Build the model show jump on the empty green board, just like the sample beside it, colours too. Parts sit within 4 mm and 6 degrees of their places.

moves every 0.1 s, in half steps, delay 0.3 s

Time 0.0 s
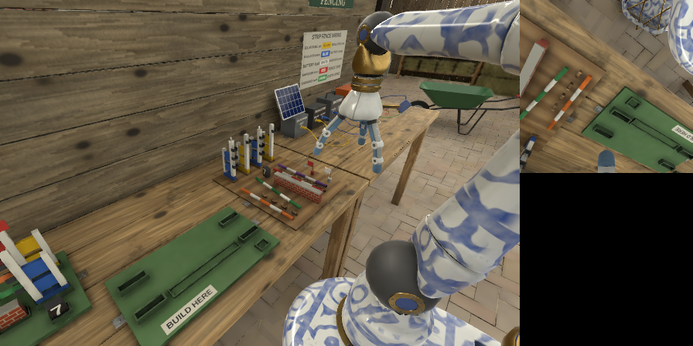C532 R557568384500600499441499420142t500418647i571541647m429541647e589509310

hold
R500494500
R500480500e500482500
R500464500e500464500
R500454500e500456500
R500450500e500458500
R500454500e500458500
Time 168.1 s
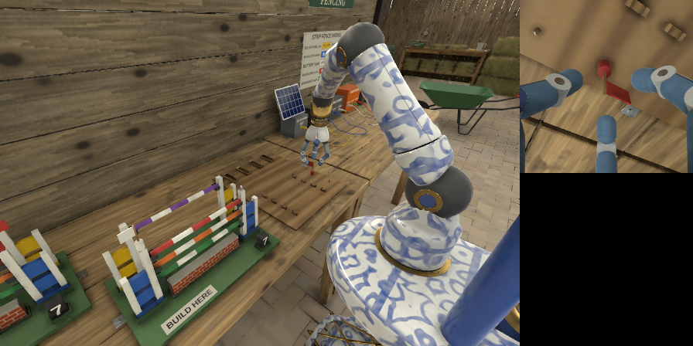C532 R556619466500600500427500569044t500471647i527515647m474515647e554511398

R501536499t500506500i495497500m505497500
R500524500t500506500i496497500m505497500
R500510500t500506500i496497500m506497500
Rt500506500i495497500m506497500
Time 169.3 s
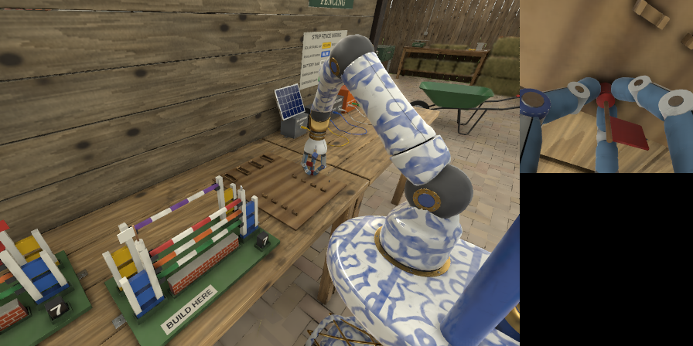C532 R556631466500600500427500569012t500486647i511506647m487508647e553517403

Rt500507497
hold
R500490500
R500472500
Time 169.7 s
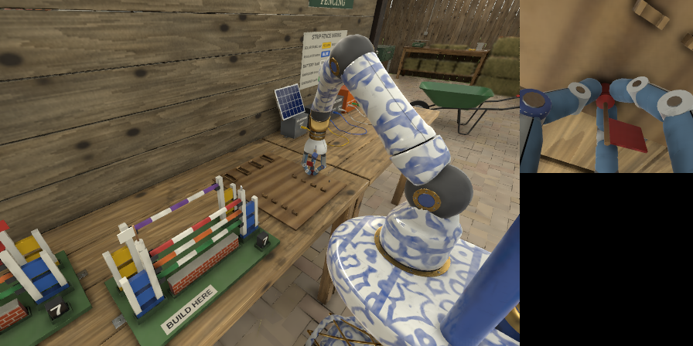C532 R556631466500600500427500569010t500487647i510506646m488507647e553517403

R490456493500502500500
R475448479500504500500
R460446463500512500500
R447448449499526499500e477468437
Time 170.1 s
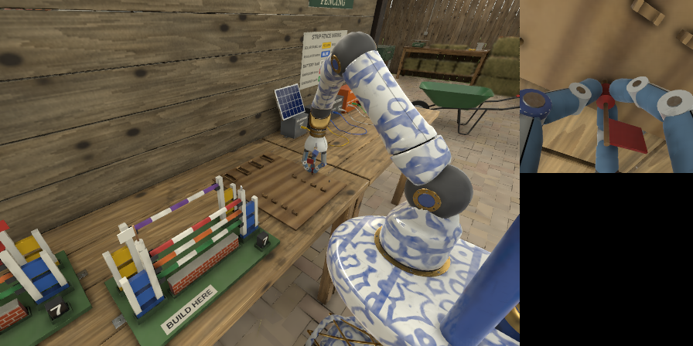C532 R556627466500600500427500569010t500487647i510506646m488508647e553515402

R441450440499534499500e474472431
R440456438500538500500
R443458436500538500500
R444458434499538499500
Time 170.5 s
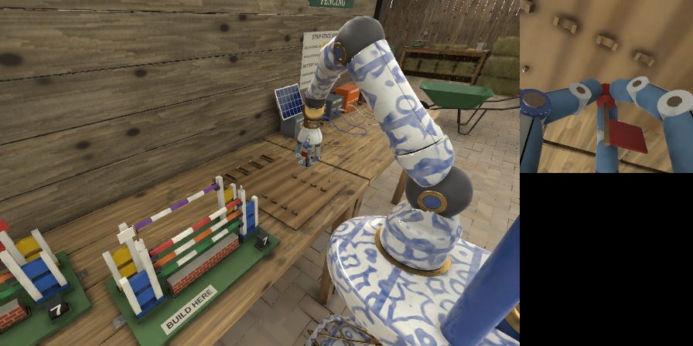C532 R546615457500600500438500578010t500487647i510506646m488508647e551508391

R444460434499538499500
R447462434500538500500i494497497m507494496
R449462433500538500500
R449462430499540501500
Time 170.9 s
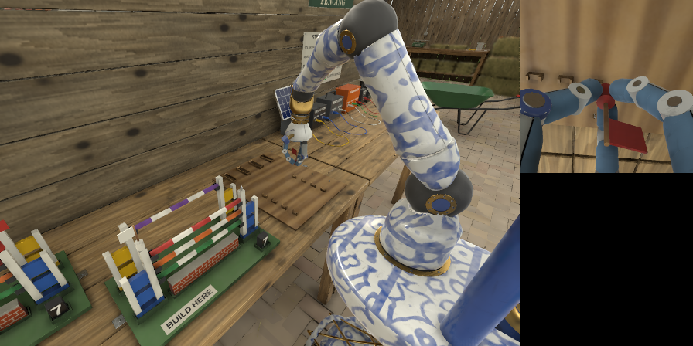C532 R533606444501600501463499593010t500487647i510506646m488508647e548502376

R450462432499540501500e506488445
R452462430500538500500
R450462429500538500500
R453462429500538500500
